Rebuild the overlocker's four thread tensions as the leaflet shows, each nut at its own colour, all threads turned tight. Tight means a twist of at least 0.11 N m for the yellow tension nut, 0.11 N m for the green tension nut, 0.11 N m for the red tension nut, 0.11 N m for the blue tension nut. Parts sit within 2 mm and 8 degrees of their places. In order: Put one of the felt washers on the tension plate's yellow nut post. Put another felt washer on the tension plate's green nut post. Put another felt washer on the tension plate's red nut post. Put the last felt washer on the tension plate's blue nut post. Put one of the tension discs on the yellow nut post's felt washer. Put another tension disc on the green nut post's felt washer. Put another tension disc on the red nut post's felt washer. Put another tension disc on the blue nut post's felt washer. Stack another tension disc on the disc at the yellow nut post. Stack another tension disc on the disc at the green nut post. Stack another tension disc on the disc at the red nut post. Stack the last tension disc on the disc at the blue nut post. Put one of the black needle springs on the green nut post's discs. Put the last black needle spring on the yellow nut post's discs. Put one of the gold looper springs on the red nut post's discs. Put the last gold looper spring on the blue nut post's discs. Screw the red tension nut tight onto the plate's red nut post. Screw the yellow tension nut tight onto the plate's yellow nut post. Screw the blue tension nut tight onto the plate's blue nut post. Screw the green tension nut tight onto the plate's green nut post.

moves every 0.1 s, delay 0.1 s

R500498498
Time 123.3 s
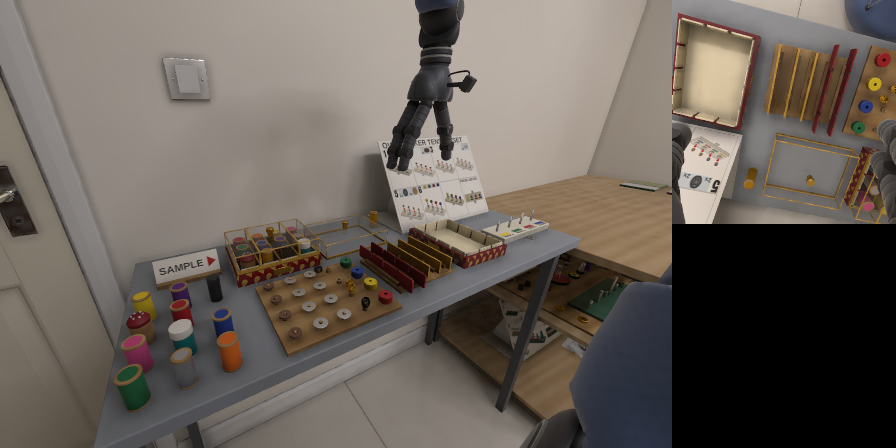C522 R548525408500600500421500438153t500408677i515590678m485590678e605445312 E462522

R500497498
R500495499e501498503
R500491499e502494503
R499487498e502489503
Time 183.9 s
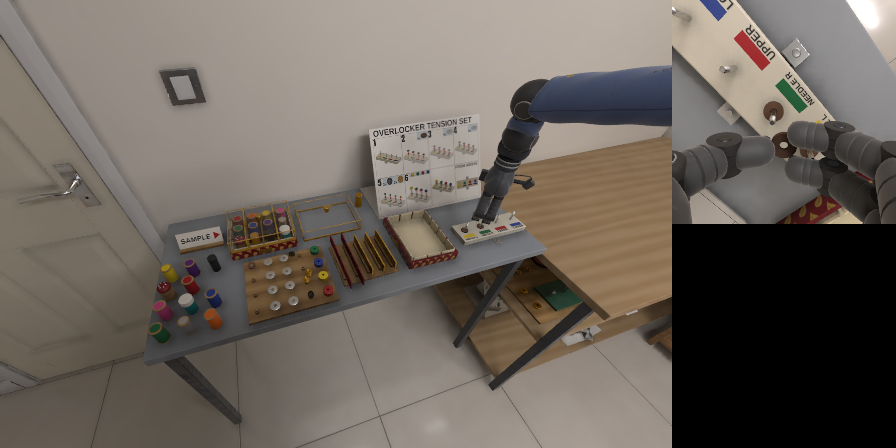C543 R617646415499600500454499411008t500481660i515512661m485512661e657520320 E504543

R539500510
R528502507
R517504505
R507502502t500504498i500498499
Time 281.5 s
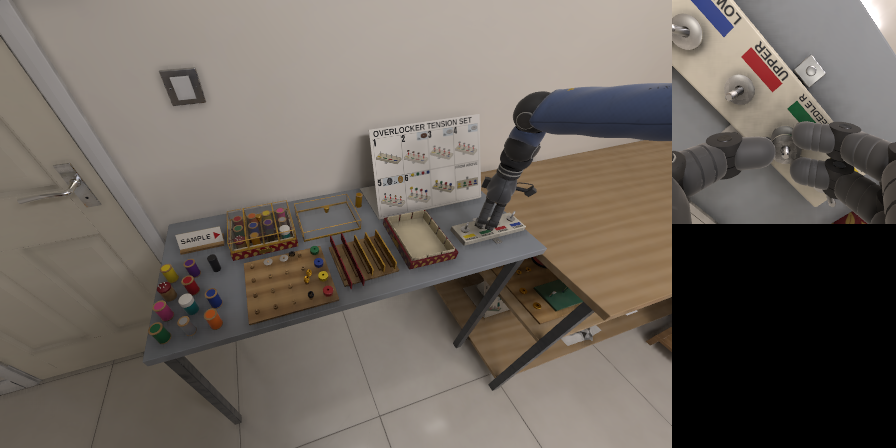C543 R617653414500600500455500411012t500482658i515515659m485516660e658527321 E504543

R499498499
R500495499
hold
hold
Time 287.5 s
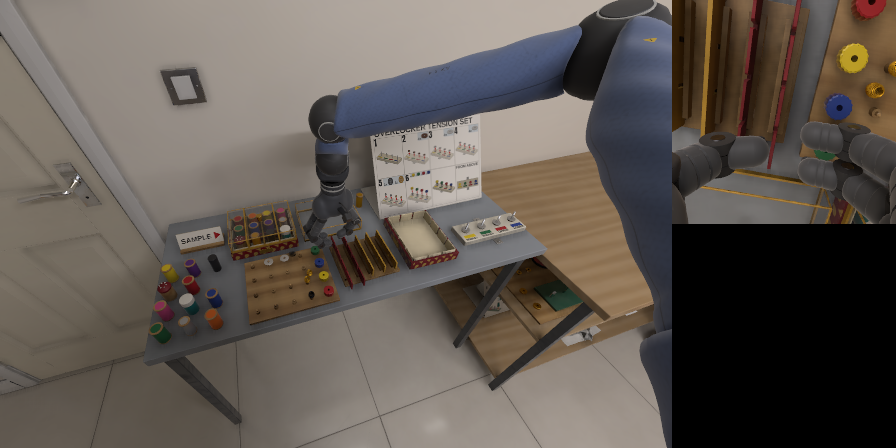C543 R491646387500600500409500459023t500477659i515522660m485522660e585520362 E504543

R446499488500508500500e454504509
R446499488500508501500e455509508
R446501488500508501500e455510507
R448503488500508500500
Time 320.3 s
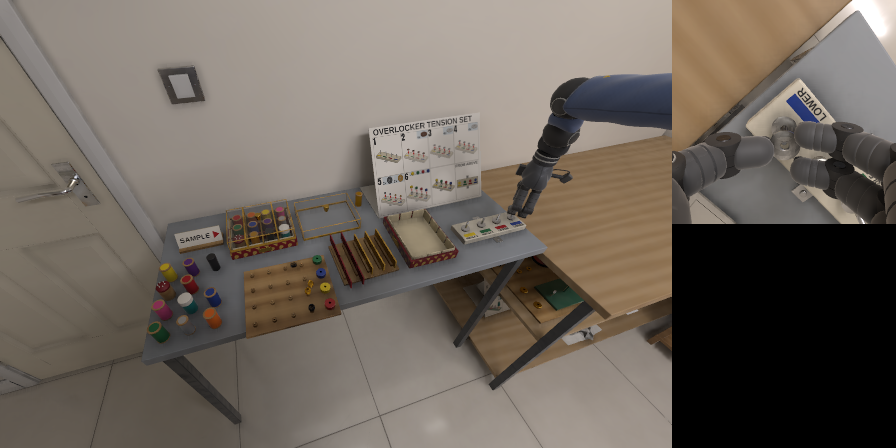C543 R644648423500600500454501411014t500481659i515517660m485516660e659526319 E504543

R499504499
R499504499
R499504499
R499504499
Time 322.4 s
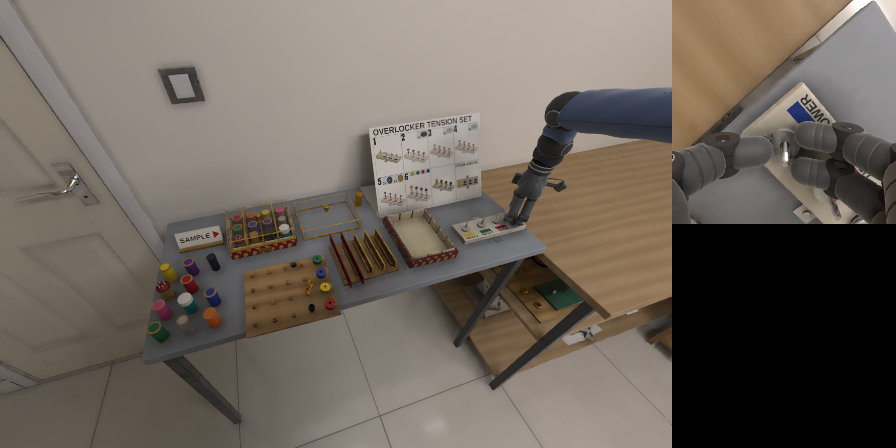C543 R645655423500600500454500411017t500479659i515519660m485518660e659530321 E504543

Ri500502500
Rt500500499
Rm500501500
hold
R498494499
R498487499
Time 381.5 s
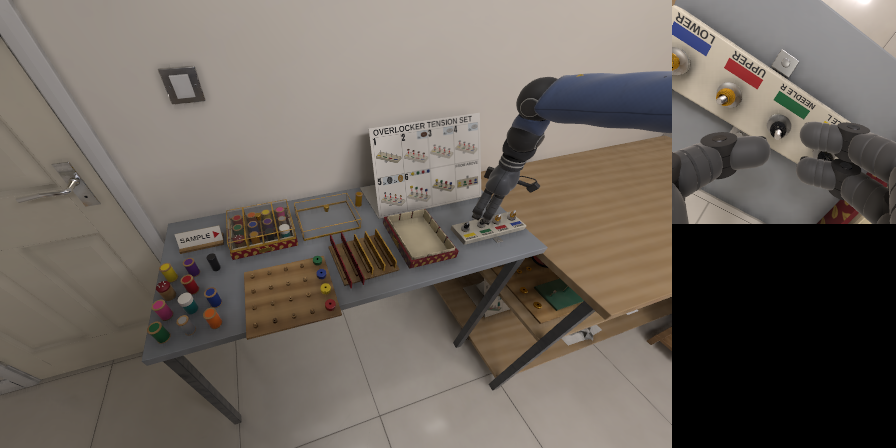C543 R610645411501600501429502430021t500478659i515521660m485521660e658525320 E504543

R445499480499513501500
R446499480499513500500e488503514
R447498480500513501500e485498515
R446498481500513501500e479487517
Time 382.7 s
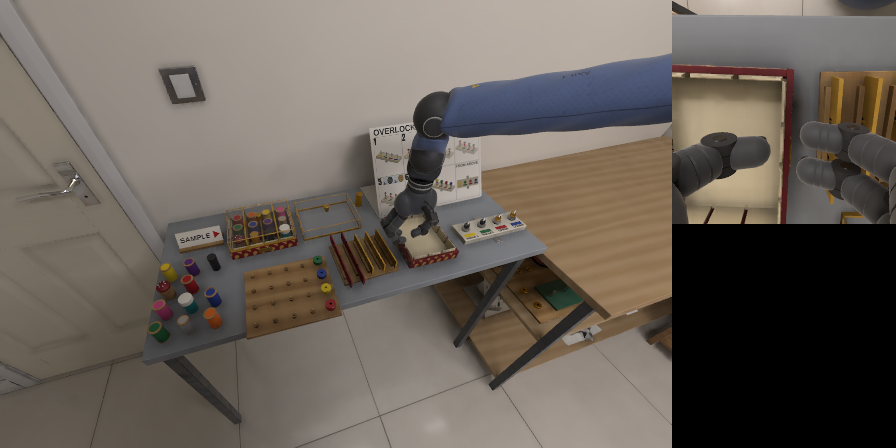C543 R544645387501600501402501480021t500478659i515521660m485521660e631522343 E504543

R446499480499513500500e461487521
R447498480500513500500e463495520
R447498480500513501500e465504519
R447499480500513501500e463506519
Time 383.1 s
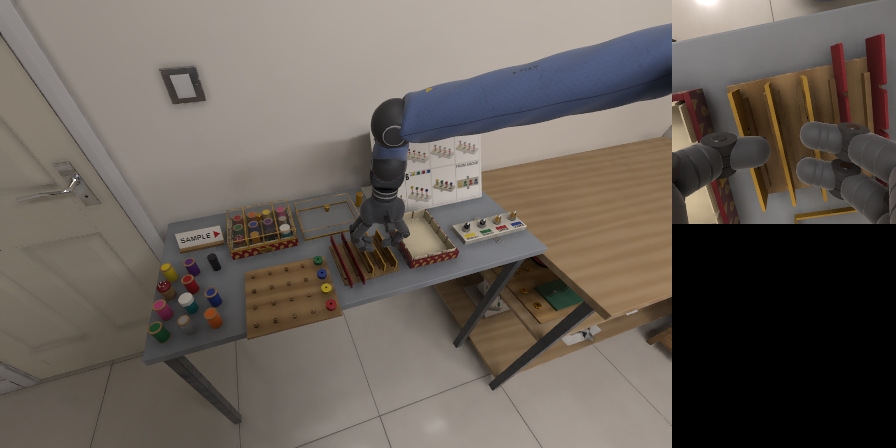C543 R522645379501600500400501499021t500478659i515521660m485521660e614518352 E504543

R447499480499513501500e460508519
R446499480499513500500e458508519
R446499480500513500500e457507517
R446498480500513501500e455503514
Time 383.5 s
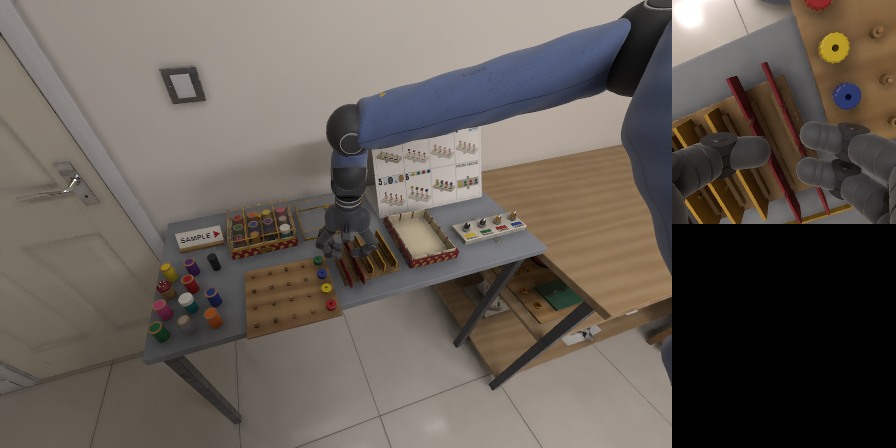C543 R500645371501600500402501518021t500478659i515521660m485521660e596520360 E504543

R446499480500513501500e449489510
R447501480500513500500e447490509
R451506481500513500500e452503509
R458513484500513501500e463517509
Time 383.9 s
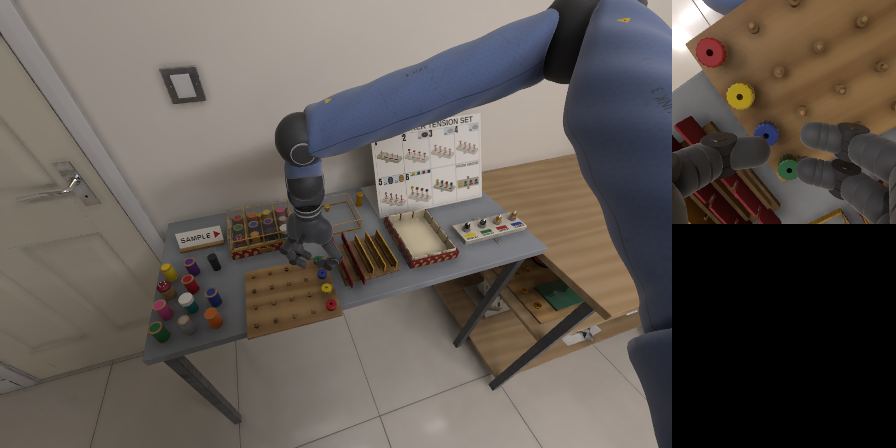C543 R478646363501600500407501537021t500478659i515521660m485521660e573518364 E504543

R470516489500512501500e473519507
R484516494500510501500
R494512497500507501500
hold
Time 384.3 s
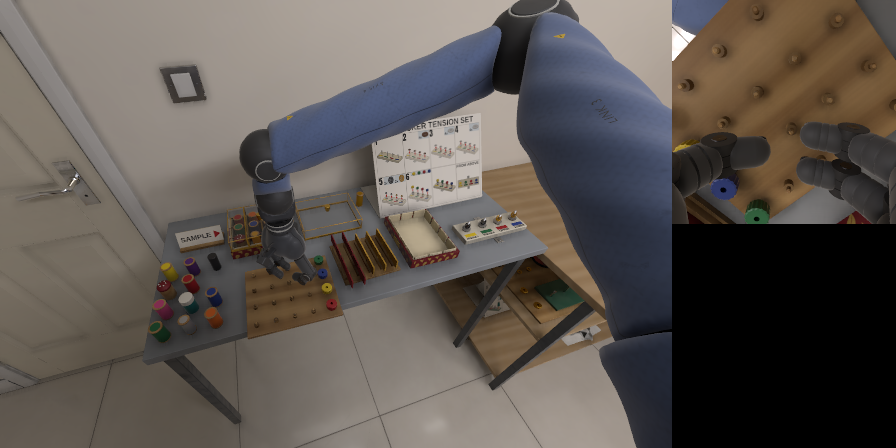C543 R468652359501600499414501552021t500478659i515521660m485521660e566524366 E504543

hold
hold
R499500499
R499503499
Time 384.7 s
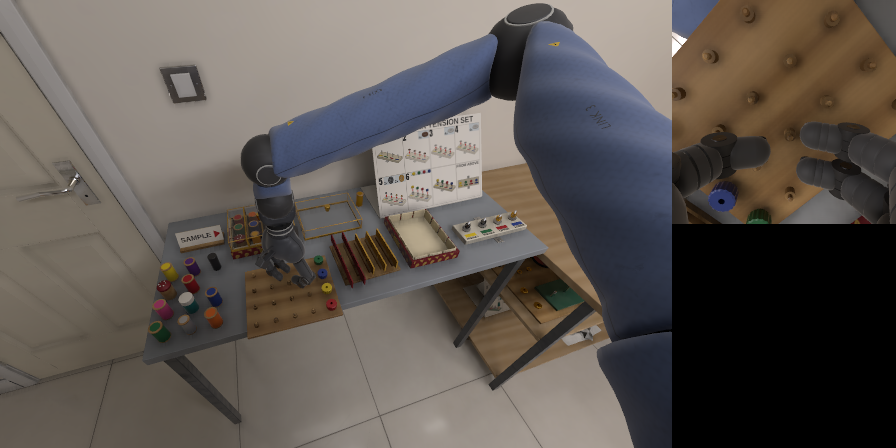C543 R467653359500600500415500553021t500478659i515521660m485521660e566524366 E504543

R499505499
R499505499
R499505499
R499505499
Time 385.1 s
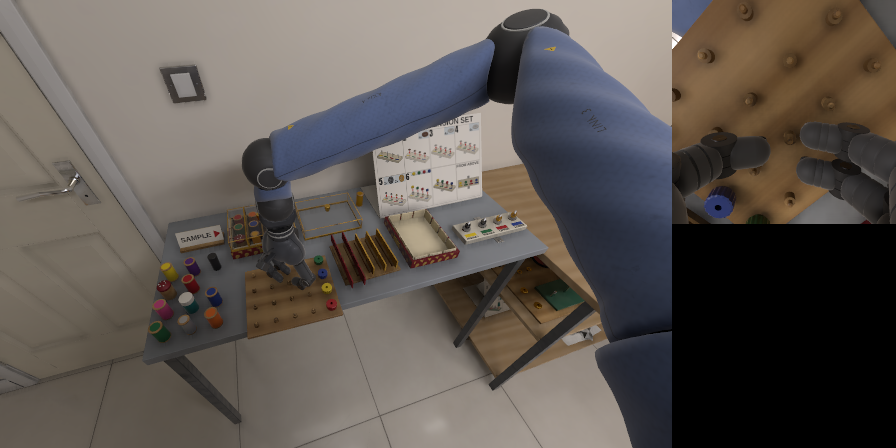C543 R467655359500600499415500553021t500478659i515521660m485521660e566526366 E504543

R499505499
R500504499
R500504499
R499504499
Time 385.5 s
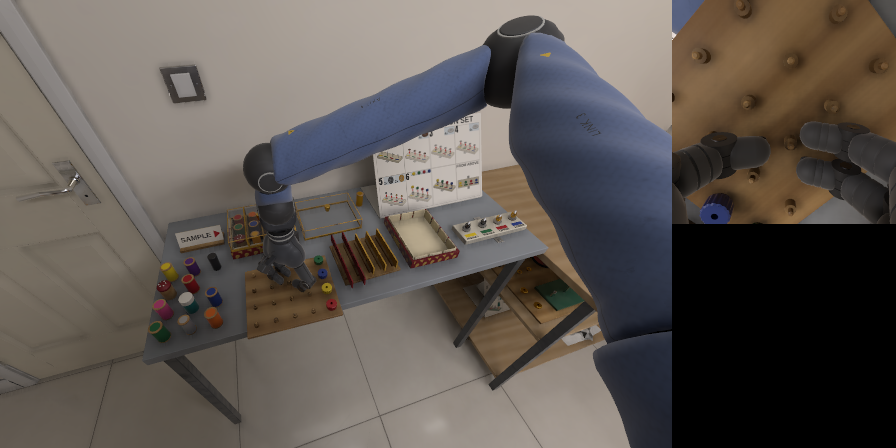C543 R468658359500600499415500553021t500478659i515521660m485521660e566528367 E504543

R499504499
R499504499
hold
R499501499
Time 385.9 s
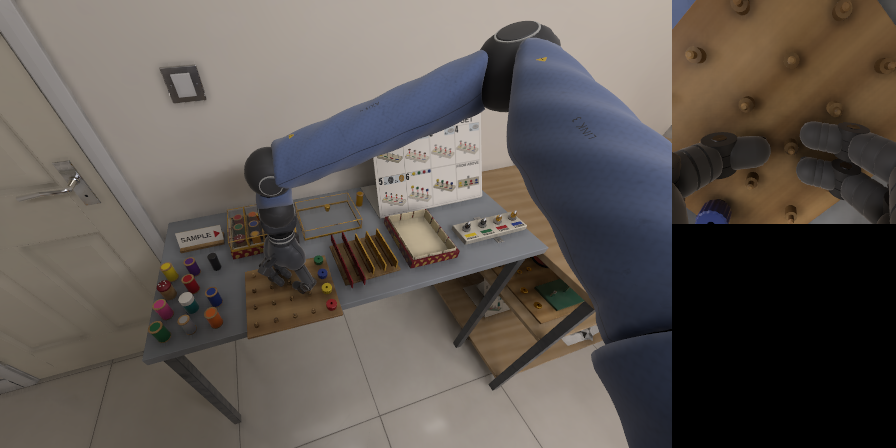C543 R467659359500600500415500553021t500478659i515521660m485521660e565529367 E504543

hold
hold
Rt500503500i500499500m500499500
Rt500507500i500495500m500495500
Rt500506500
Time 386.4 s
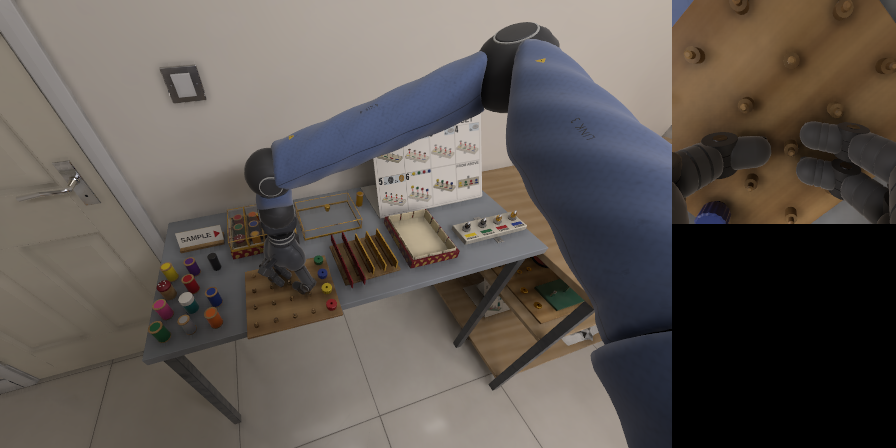C543 R467660359500600500415500553017t500481659i515520660m485520660e565530367 E504543

Rt500504500i500495500m500495500
Rt500503500i500495500m500495500
Ri500495500m500495500
Rt500503500i500495500m500495500
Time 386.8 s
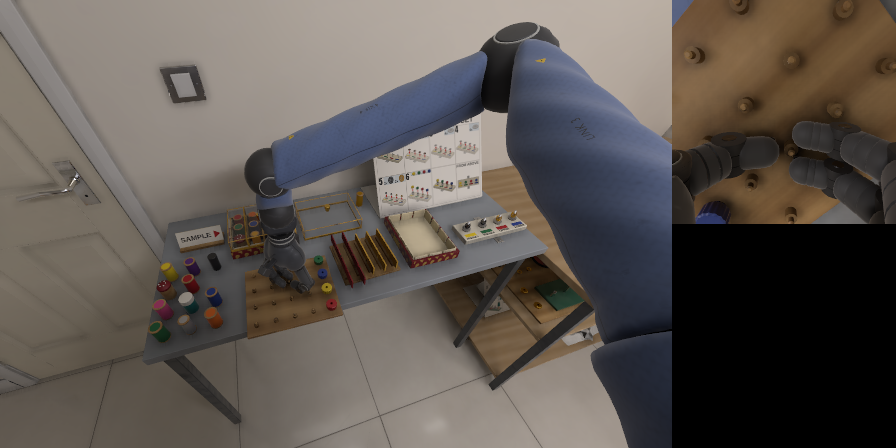C543 R467660359500600500415500553006t500485659i515514660m485514660e565530367 E504543

Rt500504500i500495500m500495500
Rt500504500i500495500m500495500
Rt500504500i500495500m500496500
Rt500501499i500499499m500499499
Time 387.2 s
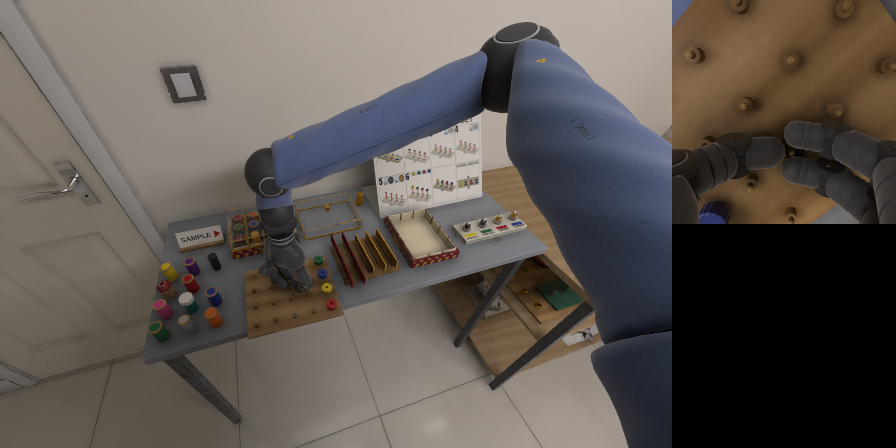C543 R467660359500600500415500553000t500490659i515508660m485508660e565530367 E504543

R499499502t500502498i500497498m500497498
R498499505i500498499m500497499
R497499508t500502499
R496499510
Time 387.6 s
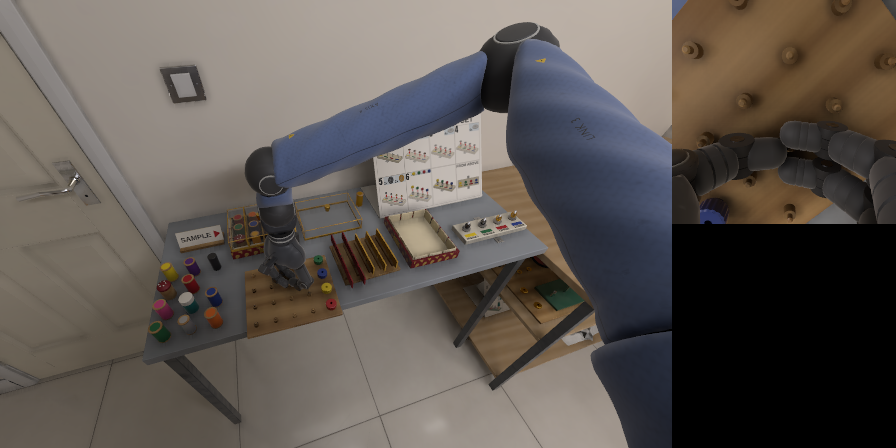C543 R467659361500600499415500553000t500490658i515506659m485506659e565530367 E504543

R496499511
R497499510t500501500e497498500
R497500510
R497499510
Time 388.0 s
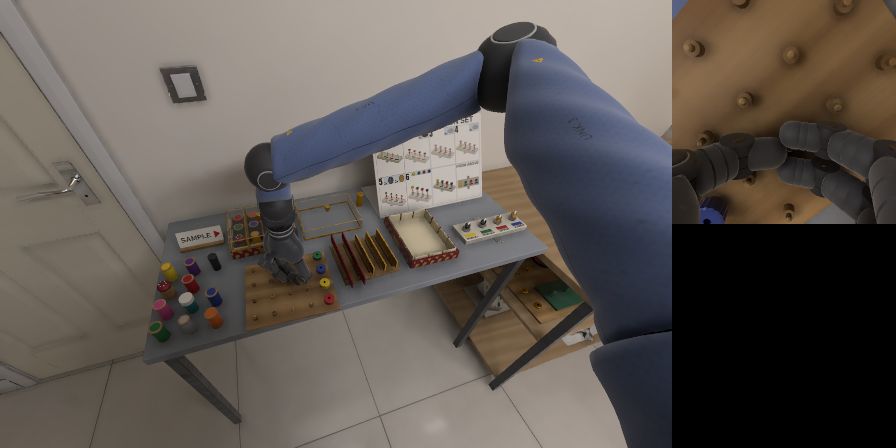C543 R466660365500600499415501553000t500490658i515506659m485506659e564529367 E504543

R497500509
R497500510t500502499
R497500507
hold
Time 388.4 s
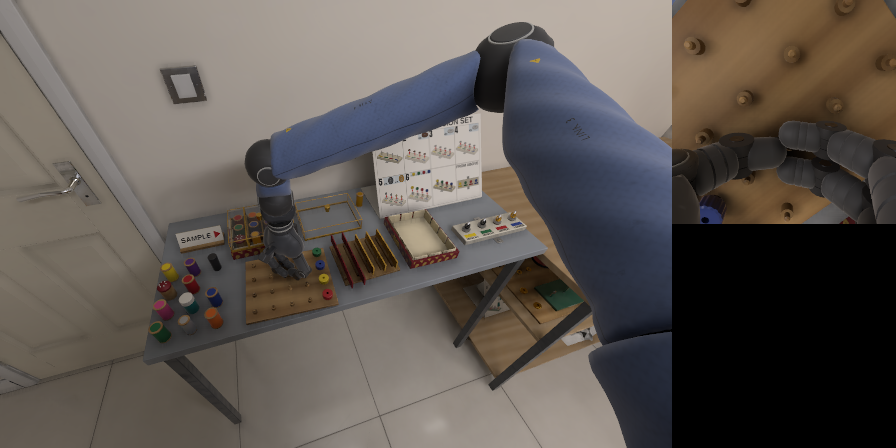C543 R465660369500600499415501553000t500490659i515505659m485506659e563530367 E504543

hold
R499499499
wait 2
Rt500502499
hold
Rt500500499i500501500m500501500
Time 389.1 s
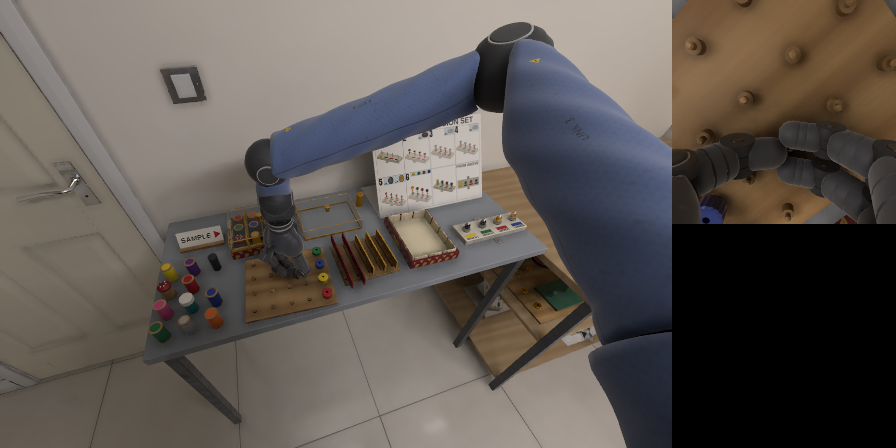C543 R465660369500600500415500553000t500491658i515506659m485506659e563530367 E504543

R499499500t500491501i500511501m500511501
Rt500481502i500520501m500520501
Rt500476502i500524501m500524501
R499500499i500519500m500519500
hold
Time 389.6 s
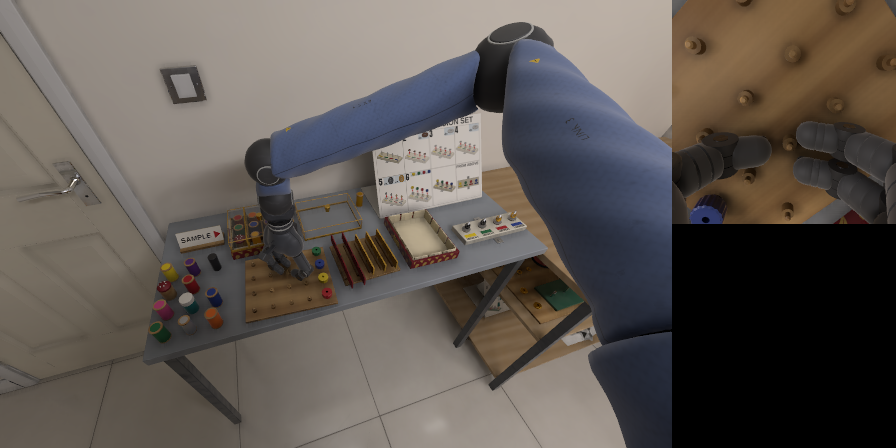C543 R465660369500600499415500553033t500471660i515526660m485526661e563530367 E504543

hold
R499499499
Rt500497501
Rt500497500
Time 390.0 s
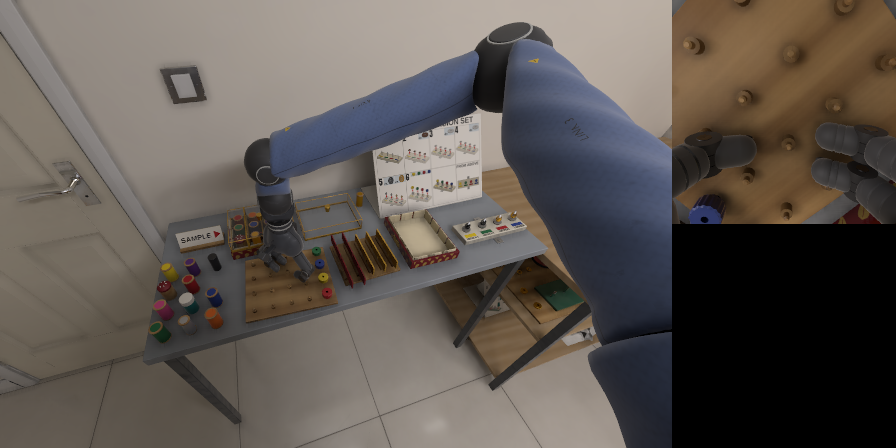C543 R465660369500600499415501553044t500467659i515533660m485533660e563530367 E504543

R500498498
R500496498t500497499
R500492499501496500500
R499487499501488500500
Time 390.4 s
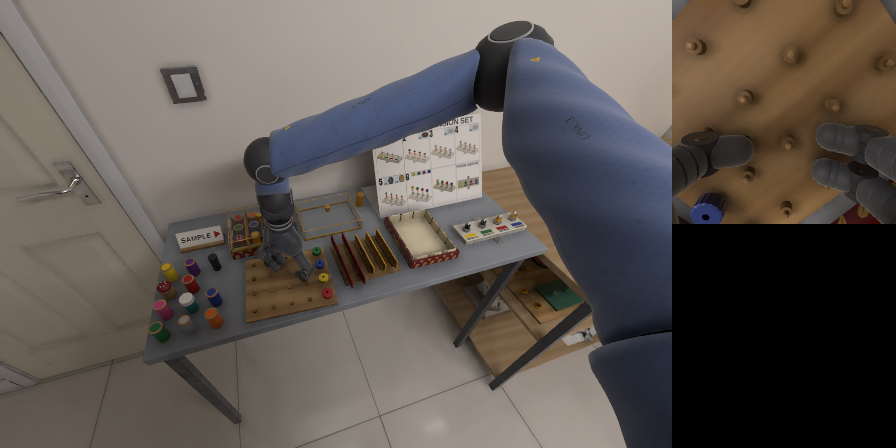C543 R465658369500600500414501551047t500464658i515533660m485533660e563528367 E504543

R499482499500476500500t500501500
R499479499500463500500e496473494
R499476499500453500500e495466492
R498472499501449500500
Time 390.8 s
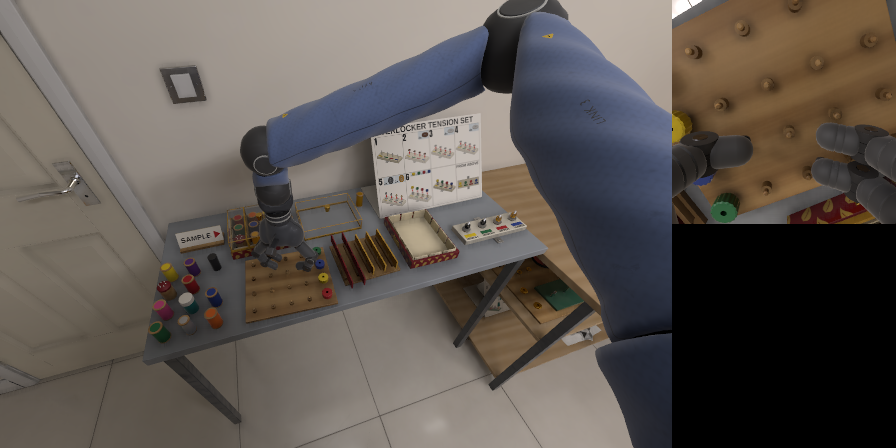C543 R465650369501600500400501504046t500465658i515533660m485533660e562517364 E504543

R500471498500449500500
R505473495500449500500e503466489
R512476492500447500500e507466487
R519485486500447500500e512471488
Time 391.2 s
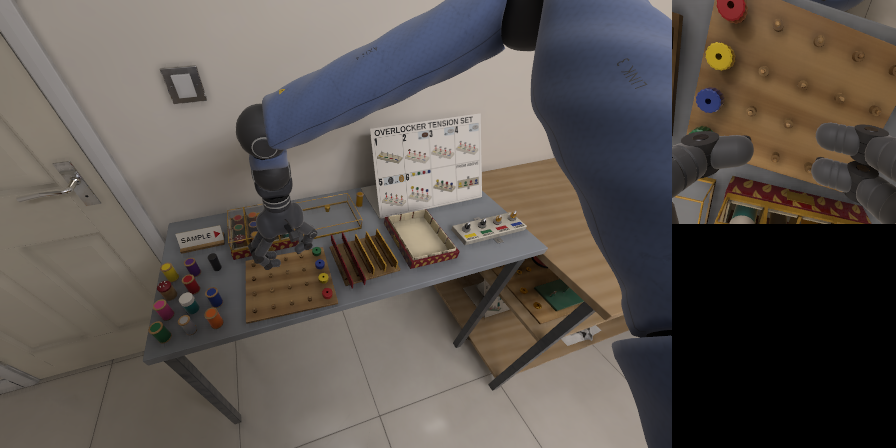C543 R468639367500600501424501435046t500465658i515533660m485533660e563502360 E504543

R524493482500447500500e516477489
R526497481500447500500
R526499482501447500500
R524499482501448500500e516483490
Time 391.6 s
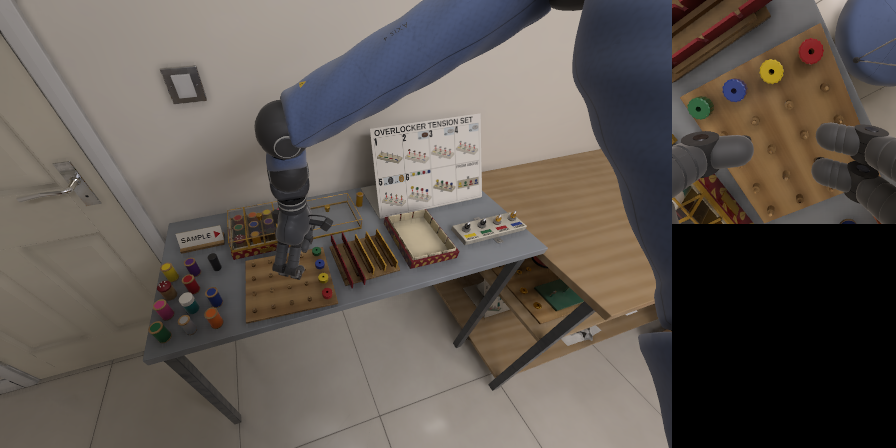C543 R478638360500600501491501400046t500465658i515533660m485533660e570493355 E504543

R523499482500450499500e513485491
R521499484500450499500e512486491
R519500486500449500500e511487491
R515499489500449500500e508487492
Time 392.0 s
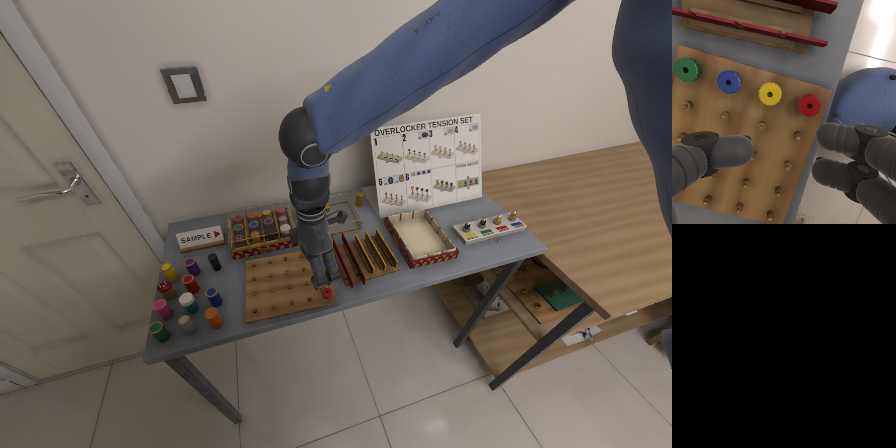C543 R488638354499600501560501420046t500465658i515533660m485533660e575486351 E504543

R512499491500451500500e506489493
R509499493500460500500
R507499494500472499500
R503499496500486500500
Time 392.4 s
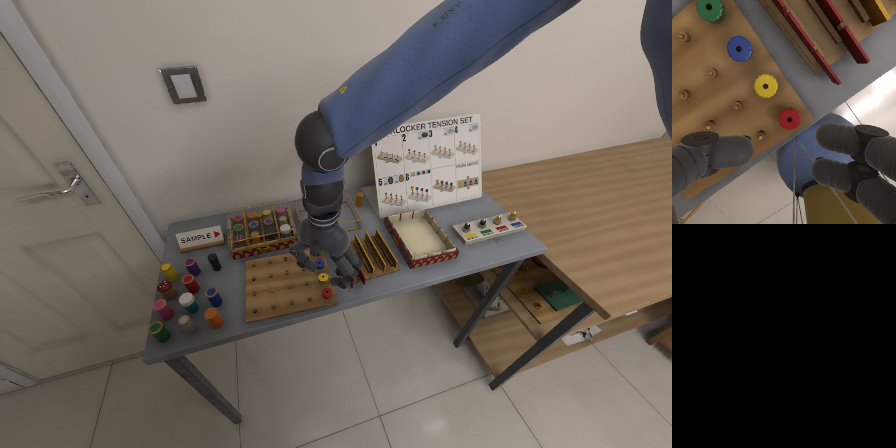C543 R492638351499600500594501467046t500465658i515533660m485533660e577482348 E504543

R500499498500495500500
hold
hold
hold
Rt500495506i500505506m500505506
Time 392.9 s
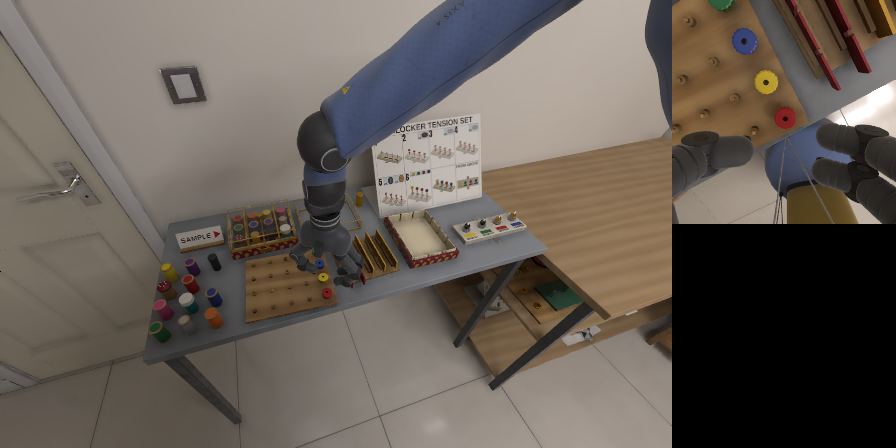C543 R492638351499600500596501471046t500465658i515533660m485533660e577482348 E504543

Rt500481516i500522516m500522516
Rt500462519i500542518m500542518
Rt500453512i500547511m500547511
Rt500464503i500530503m500530503
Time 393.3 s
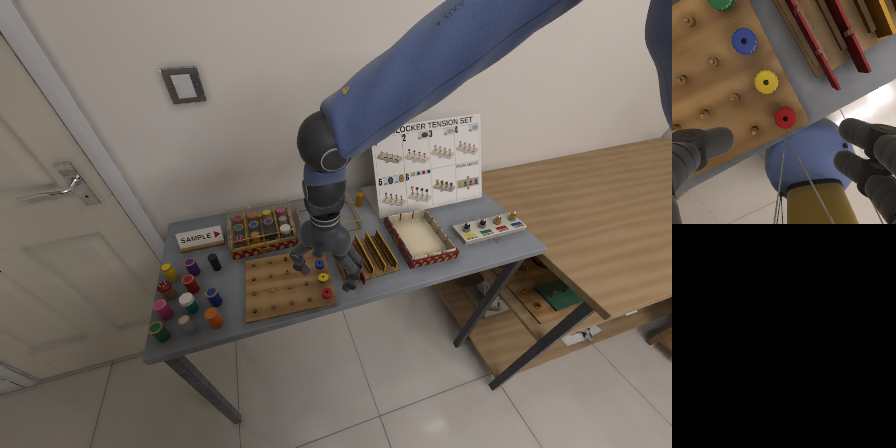C543 R492638351499600500596501471122t500429679i515573679m485573679e577482348 E504543

Rt500479498i500512500m500513500
Ri500507499m500507499
hold
Rt500501499i500500499m500501498
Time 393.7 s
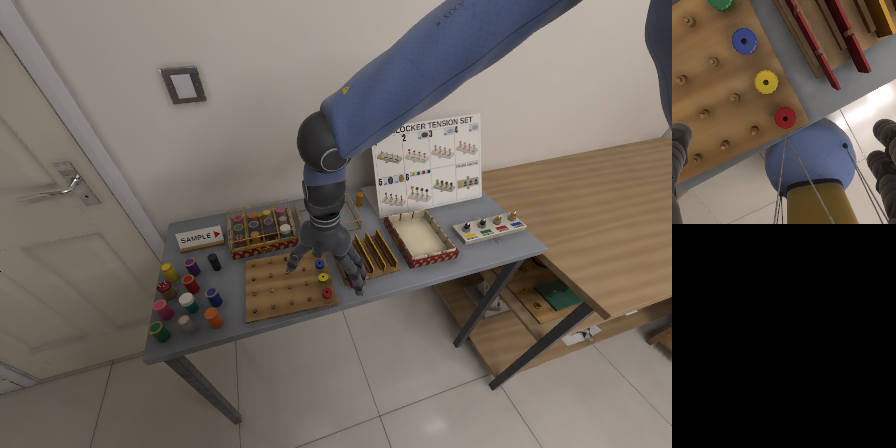C543 R492638351499600500596501471153t500408677i515589678m485590678e577482348 E504543

Rt500500499i500490503m500493502
Rt500518507i500485505m500485505
Rt500518506i500485504m500485504
Rt500519506i500485504m500485504
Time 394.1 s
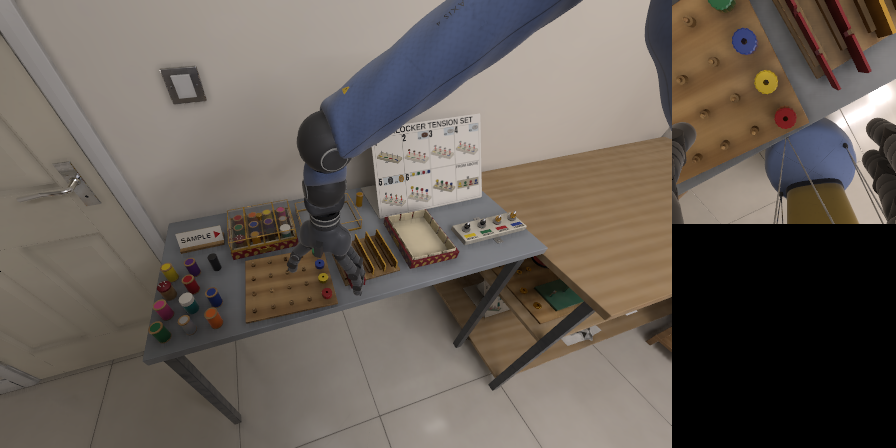C543 R492638351499600500596501471134t500421681i515576682m485578682e577482348 E504543

Rt500516504i500485503m500485503
Rt500515503i500485502m500485502
Rt500512502i500485502m500485502
Rt500508501i500485501m500485501
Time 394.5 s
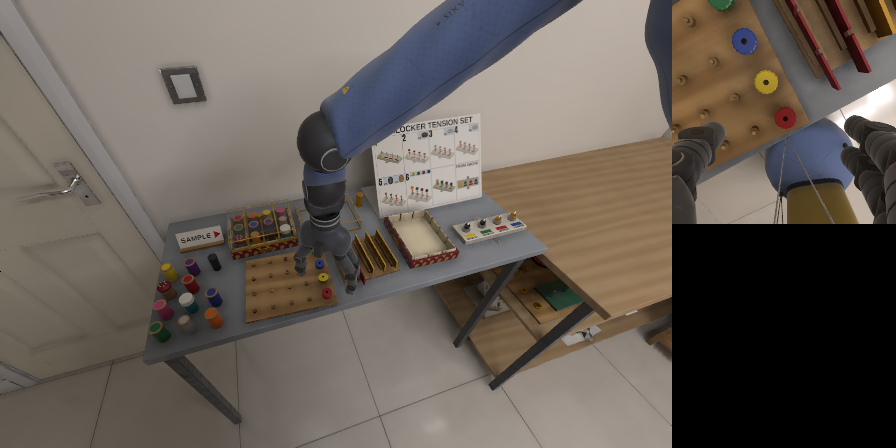C543 R492638351499600500596501471098t500439685i515559685m485560685e577482348 E504543

Rt500506500i500485500m500485500
Rt500505500i500487500m500486500
Rt500505499i500490499m500489499
Rt500506499i500493499m500491499
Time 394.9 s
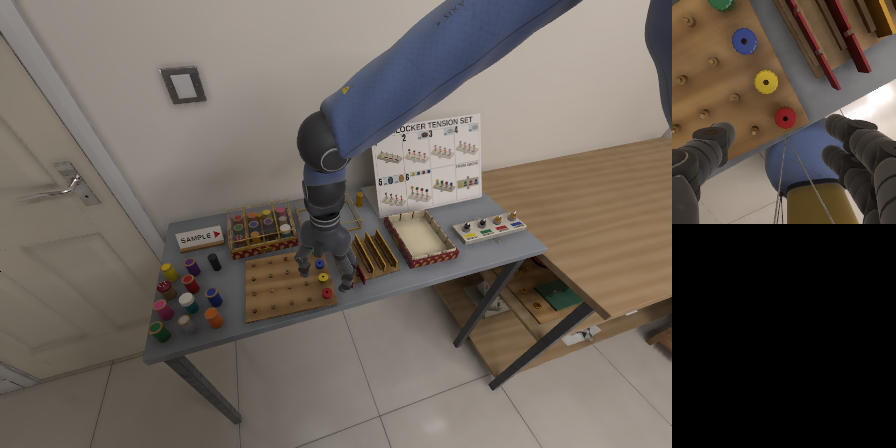C543 R492638351499600500596501471075t500446685i515543685m485543685e577482348 E504543

Rt500495496i500482493m500482493
R499502499t500528494i500479494m500478494
R499505499t500523493i500490495m500490495
R499506499t500522494
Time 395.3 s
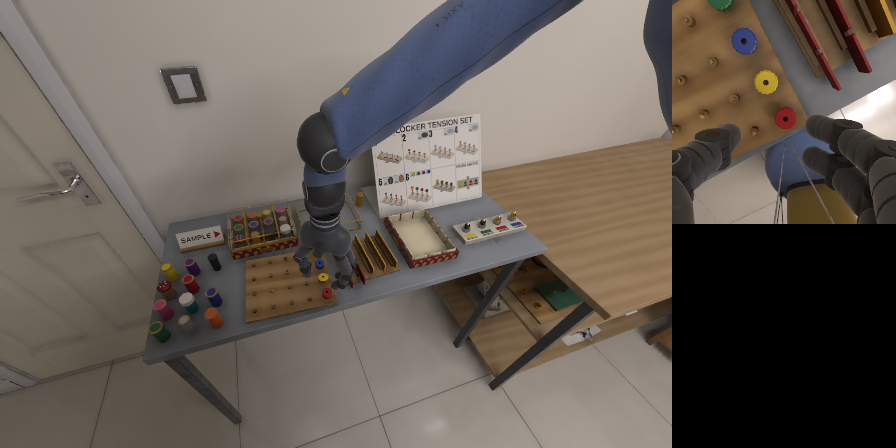C543 R492639351499600500596501471035t500466680i515524679m485523679e577483349 E504543

R499506499
R499507499
R499507500
R499506500
